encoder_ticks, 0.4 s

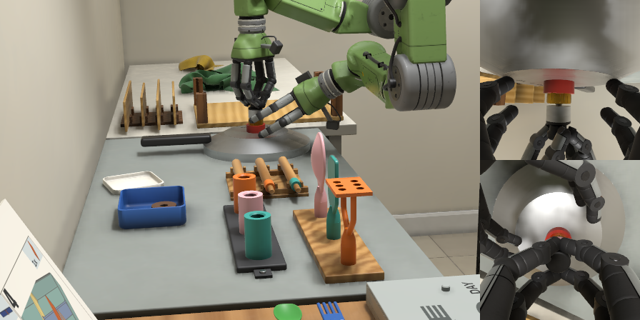R joints -25 -21 63 70 121 147 91, 418 -37 909, 0 0 -100, 57 82 0, 0, tips 19 -5 147, 18 6 145, -18 6 147, -18 -5 145. L joints -67 -17 -3 115 102 81 138, 387 -34 867, 86 -8 -51, 9 100 0, 98, tips 18 57 146, 18 -57 146, -18 -57 147, -18 57 147. Torso joints 750. Base. Camera -9 1637 1236, 26 -93 -26, -97 -26 -4
1759,1807,2768,2845,3421,3718,3085,0,19,-5,147,18,6,145,-18,6,147,-18,-5,145,1290,1853,2009,3359,3213,2967,3614,98,18,57,146,18,-57,146,-18,-57,147,-18,57,147,750,0,0,2048

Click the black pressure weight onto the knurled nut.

1761,1811,2762,2844,3425,3714,3087,9,18,-16,146,18,16,146,-18,15,146,-18,-16,146,1297,1857,2001,3342,3225,2959,3623,97,22,54,147,18,-58,147,-18,-57,147,-18,57,147,749,0,0,2048
